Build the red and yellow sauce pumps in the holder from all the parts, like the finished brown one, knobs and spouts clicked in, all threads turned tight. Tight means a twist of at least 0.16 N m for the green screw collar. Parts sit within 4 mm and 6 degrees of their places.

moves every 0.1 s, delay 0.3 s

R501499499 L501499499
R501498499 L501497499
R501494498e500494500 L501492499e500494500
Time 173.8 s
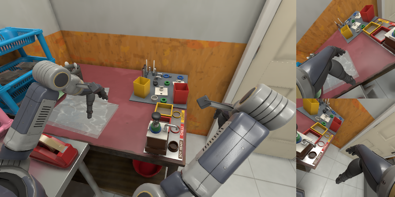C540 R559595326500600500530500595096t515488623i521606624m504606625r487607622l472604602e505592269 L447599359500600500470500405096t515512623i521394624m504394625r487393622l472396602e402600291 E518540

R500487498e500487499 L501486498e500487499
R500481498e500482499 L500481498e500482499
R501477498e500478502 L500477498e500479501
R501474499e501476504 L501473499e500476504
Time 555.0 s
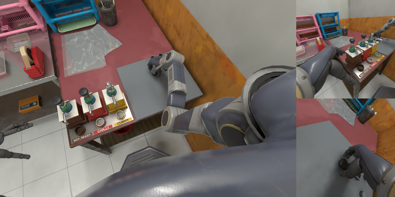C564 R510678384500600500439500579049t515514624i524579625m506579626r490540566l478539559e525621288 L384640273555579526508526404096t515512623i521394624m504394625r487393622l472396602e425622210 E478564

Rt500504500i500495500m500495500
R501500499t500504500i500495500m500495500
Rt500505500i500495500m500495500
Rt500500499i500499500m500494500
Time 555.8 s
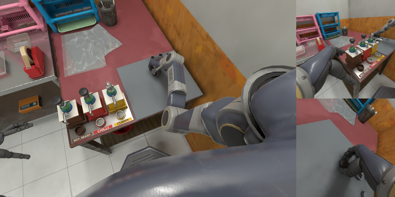C564 R510680384500600501439499579032t515520625i524569626m506568626r490540566l478539559e526621288 L384640273555579526508526404096t515512623i521394624m504394625r487393622l472396602e425622210 E478564

R500492499i499492498m500493497r500500497
R499484499l501500498
R495475495r500500497l500500498
R489469489
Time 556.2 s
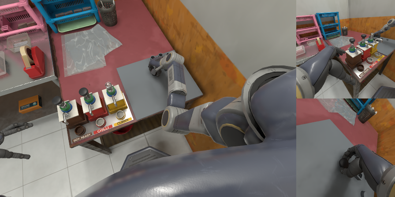C564 R510680384500600500439499579030t515522624i524568626m506568625r490540563l479539557e526621288 L384640273555579526508526404096t515512623i521394624m504394625r487393622l472396602e425622210 E478564

R480468481t502518496i499491498m499492498r500500497l500500498
R472469475t502520495i498490497m499491497r500501497l500501498
R468470472t502523494i498489497m500490497l500501498
R467470471i498488497m500489496l500501498
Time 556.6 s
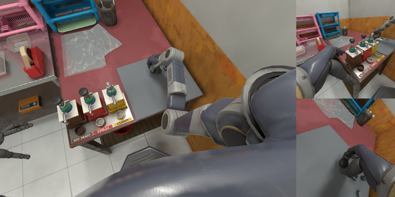C564 R506668380500600501439499579030t515522624i524568625m506567625r490540560l479540554e526622283 L384640273555579526508526404096t515512623i521394624m504394625r487393622l472396602e425622210 E478564

R467470471499500500500m500490496r499501499e496501488
R467470471l500501499
R467469471
R467469471r500501499
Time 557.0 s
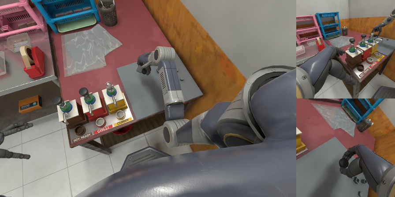C564 R493656370500600501439499579030t515523624i524568625m506567625r490541557l478541552e527624277 L384640273555579526508526404096t515512623i521394624m504394625r487393622l472396602e425622210 E478564

R467469471
R468470472
R468470472
R468471472
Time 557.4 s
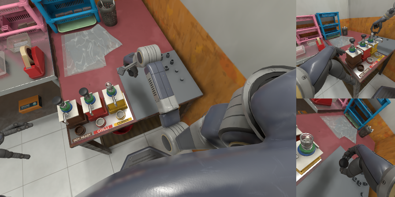C564 R478642357500600501439499580030t515522624i524568626m506567625r490542556l478542551e525624273 L384640273555579526508526404096t515512623i521394624m504394625r487393622l472396602e425622210 E478564

R472477475
R477486479
R483499485
R490508490
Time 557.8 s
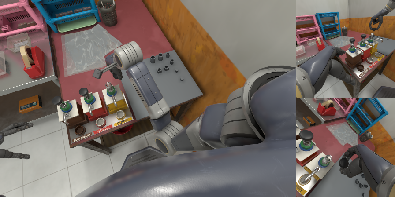C564 R463629344500600500439499580030t515522624i524568626m506567625r490542556l478542551e518622273 L384640273555579526508526404096t515512623i521394624m504394625r487393622l472396602e425622210 E478564

R496507494
R500502498
hold
R501500500
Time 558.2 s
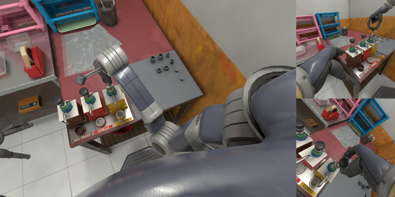C564 R455627337500600500439500580030t515522624i524568626m506567625r490542556l478542551e516621272 L384640273555579526508526404096t515512623i521394624m504394625r487393622l472396602e426622211 E478564

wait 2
R502503500
R503507500
R502507500
R502505500
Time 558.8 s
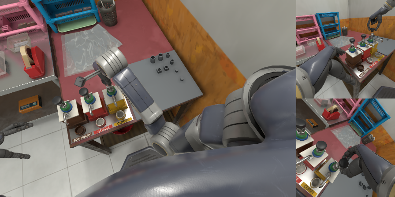C564 R454628337500600500439500579030t515522624i524568626m506567625r490542556l478542551e516621272 L384640273555579526508526404096t515512623i521394624m504394625r487393622l472396602e426622211 E478564

R501504499
R501503499
R502504499
R502505499
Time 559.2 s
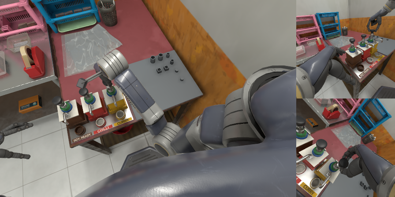C564 R454631337500600500439500579030t515522624i524568626m506567625r490542556l478542551e518622271 L384640273555579526508526404096t515512623i521394624m504394625r487393622l472396602e426622210 E478564

hold
hold
R502500500e496499498
R502495500
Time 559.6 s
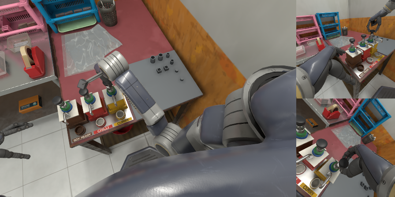C564 R454632337499600501439499579029t515522624i524568625m506567625r490542556l478542551e519622271 L384640274555579526508526404096t515512623i521394624m504394625r487393622l472396602e425622211 E478564

R502492499500500501500
R502491499
R502494499
hold
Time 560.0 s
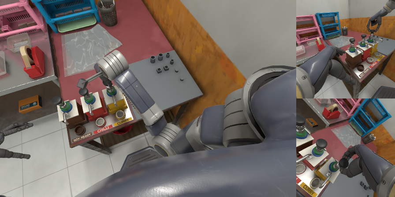C564 R454631337500600500439500579030t515522624i524568625m506567625r490542556l478542551e517621271 L384640274555579526508526404096t515512623i521394624m504394625r487393622l472396602e425622211 E478564

R501498499500500501500
hold
hold
hold
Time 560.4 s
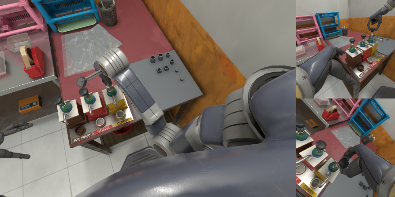C564 R454628337499600501439499579030t515522624i524568625m506567625r490542556l478542551e517621271 L384640273555579526508526404096t515512623i521394624m504394625r487393622l472396602e425622211 E478564

R501503499
R501506499
R501506499
R501505500
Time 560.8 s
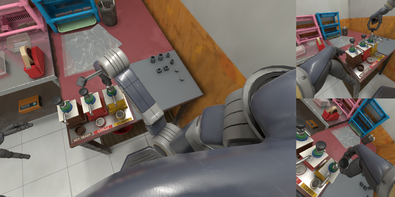C564 R454628337498600501439498580030t515522624i524568625m506567625r490542556l478542551e517621271 L384640273555579526508526404096t515512623i521394624m504394625r487393622l472396602e426622211 E478564

R501503500
R501503500
R501503499m500491497r500501500
R502504499
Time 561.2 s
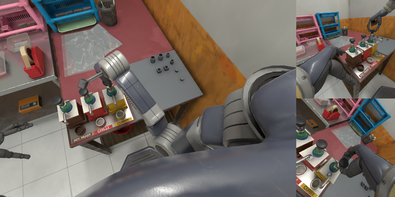C564 R454631337498600500439498579030t515522624i524568625m506567625r490542556l478542551e518622270 L384640273555579526508526404096t515512623i521394624m504394625r487393622l472396602e426622211 E478564

hold
hold
R502500499
R502496499
